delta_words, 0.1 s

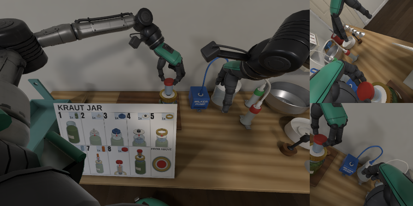R 196 275 297, 1 100 1, 19 -2 98, 96, tips 15 -12 123, 21 106 124, 4 106 125, -13 107 121, -28 104 102. L 47 313 430, -1 100 1, -94 -1 33, 33, tips 14 -21 124, 23 -69 126, 6 -69 125, -10 -43 56, -22 -41 51. Base. Head 30 42. Camera 577, -3 72 70, 100 3 0

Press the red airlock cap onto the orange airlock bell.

R right 0t500499500m500499500l501499500 L right 0 close 15t503478494i499513496m500510496r500500500l500500500 B500500500
